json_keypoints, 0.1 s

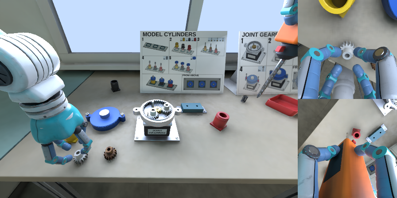R 374 -243 1164, 0 0 -100, 100 0 0, 35, tips 0 -24 122, 23 0 122, 0 24 122, -25 0 122. L 323 184 898, -1 1 -100, 98 -19 -1, 31, tips 0 22 123, 22 0 123, 0 -22 123, -22 0 123. Base. Head 0 35. Camera 165 0 1159, 82 0 -58, 0 -100 0
{"right": {"points": [374.0, -242.6, 1284.1, 346.1, -242.8, 1164.2, 401.3, -243.0, 1164.0], "thumb": [0.0, -24.4, 122.4], "index": [23.4, 0.0, 122.2], "middle": [0.0, 24.2, 122.2], "ring": [-25.2, 0.0, 122.4]}, "left": {"points": [324.3, 182.9, 1017.6, 347.9, 179.0, 897.3, 298.1, 188.6, 897.9], "thumb": [0.0, 22.0, 122.7], "index": [21.8, 0.0, 122.9], "middle": [0.0, -22.1, 122.7], "ring": [-21.8, 0.0, 123.1]}, "base": [0.0, 0.0, 0.000], "head": [0.001, 0.613]}

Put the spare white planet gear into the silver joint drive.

{"right": {"points": [373.8, -242.5, 1284.9, 353.4, -242.8, 1164.9, 393.6, -242.9, 1164.9], "thumb": [0.0, 2.3, 107.6], "index": [-11.6, -1.0, 98.3], "middle": [0.0, -11.7, 98.3], "ring": [11.7, -1.0, 97.4]}, "left": {"points": [323.8, 183.0, 1002.3, 347.7, 179.0, 882.0, 298.0, 188.6, 882.5], "index": [22.1, 0.0, 122.9], "middle": [0.0, -22.3, 122.7], "ring": [-21.6, 0.0, 123.1]}, "head": [0.004, 0.612]}
